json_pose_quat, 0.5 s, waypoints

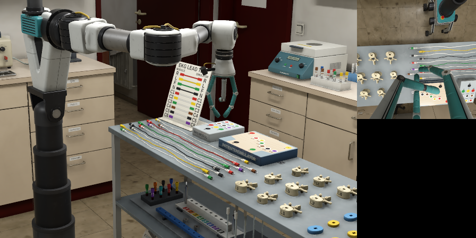R 444 -455 225, 4 4 -100, 60 80 5, 40, tips 0 53 154, 11 7 200, -11 7 200. Base. Camera -837 -1829 763, 60 75 -28, 79 -62 2
{"arm": {"position": [0.444, -0.455, 0.225], "rotation": [0.012, 0.317, 0.948, 0.025], "gripper": 0.040, "thumb": [0.000, 0.053, 0.154], "index": [0.011, 0.007, 0.200], "middle": [-0.011, 0.007, 0.200]}, "base": [0.000, 0.000, 0.000]}

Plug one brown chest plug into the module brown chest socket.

{"arm": {"position": [0.520, -0.368, 0.207], "rotation": [-0.018, 0.596, 0.799, 0.079]}}
